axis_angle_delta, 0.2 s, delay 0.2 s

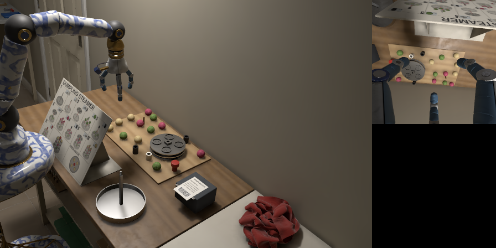R 492 -74 1169, 4 0 -100, 40 91 2, 106, tips 0 -63 147, 52 30 147, -52 30 147. Base. Camera -181 -1222 1861, 58 62 -53, 77 -64 9

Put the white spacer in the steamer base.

position: 1.6 -3.3 -4.7; rotation: 0.05 -0.12 -0.99 16.2; gripper: 7.7; thumb: 0.0 1.2 0.0; index: -1.5 -0.9 0.0; middle: 1.5 -0.9 0.0
